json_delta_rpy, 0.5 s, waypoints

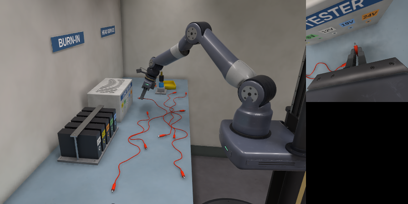R 550 -435 76, 38 -4 -92, -10 -99 0, 9. Camera 446 864 557, 3 -93 -37, -100 -3 1

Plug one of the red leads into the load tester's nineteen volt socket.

{"arm": {"position": {"x": 40.7, "y": -4.6, "z": -15.0}, "rotation": {"roll": 0.1, "pitch": 0.2, "yaw": 0.5}, "grip": 0.00}}
